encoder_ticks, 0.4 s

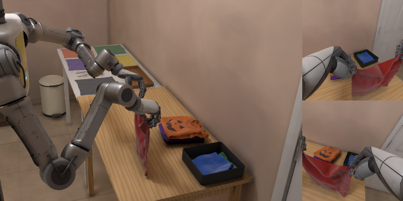R joints 19 19 -19 128 19 -89 44, 588 -147 1052, 10 36 -93, 99 0 10, 0, tips 18 48 133, 24 61 135, 6 57 134, -11 55 131. L joints 46 56 -70 126 14 -52 107, 589 74 1051, 9 -54 -84, -99 0 -10, 0, tips 18 -49 133, 24 -61 135, 6 -60 134, -11 -55 131. Torso joints 850. Base. Camera 289 -1330 1747, 23 87 -44, 97 -23 4
2259,2268,1837,3506,2266,1037,2549,0,18,48,133,24,61,135,6,57,134,-11,55,131,2574,2686,1250,3484,2212,1458,3269,0,18,-49,133,24,-61,135,6,-60,134,-11,-55,131,850,0,0,2048

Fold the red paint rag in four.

2310,2248,1826,3461,2266,1027,2564,0,19,62,126,23,50,131,7,55,133,-11,56,131,2600,2728,1252,3456,2270,1522,3252,0,19,-61,127,23,-49,131,6,-56,133,-11,-55,131,850,0,0,2048
